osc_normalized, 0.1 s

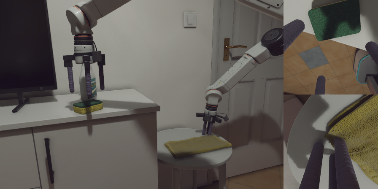R 687 -140 525, 13 2 -99, -97 20 -12, 22. L 701 559 888, 0 0 -100, 20 -98 0, 110. Camera 8 836 1020, 78 -58 -21, -60 -80 -3

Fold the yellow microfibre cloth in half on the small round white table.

[-0.005, 0.011, -0.001, 0.000, 0.000, 0.000, 0.79, 0.000, 0.000, 0.000, 0.000, 0.000, 0.000, -0.89]
